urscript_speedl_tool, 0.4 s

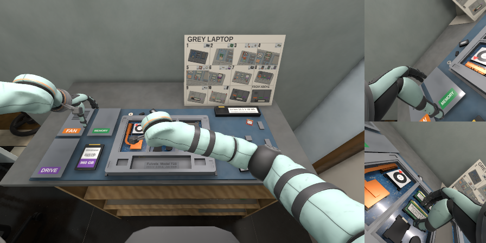R -70 477 334, 0 100 5, 0 -5 100, 34, tips 12 16 105, 20 62 106, 5 62 105. L -332 412 372, 0 100 0, -2 0 -100, 76, tips 13 5 105, 20 -84 105, 5 -84 105. Base. Head 0 43. Camera 526, 0 77 64, 100 0 0

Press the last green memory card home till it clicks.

speedl(in_tool([0.000, 0.000, -0.018, 0.11, 0.00, 0.00]), a=5) # right
rq_move(143) # right
set_thumb([0.000, 0.000, 0.000]) # right
set_index([0.000, 0.003, 0.000]) # right
set_middle([0.000, 0.000, 0.000]) # right
speedl(in_tool([0.000, 0.000, 0.000, 0.00, 0.00, 0.00]), a=5) # left
rq_move(14) # left
set_thumb([0.000, 0.000, 0.000]) # left
set_index([0.000, 0.000, 0.000]) # left
set_middle([0.000, 0.000, 0.000]) # left
set_base([0.000, 0.000, 0.000])
set_head([0.00, 0.00])
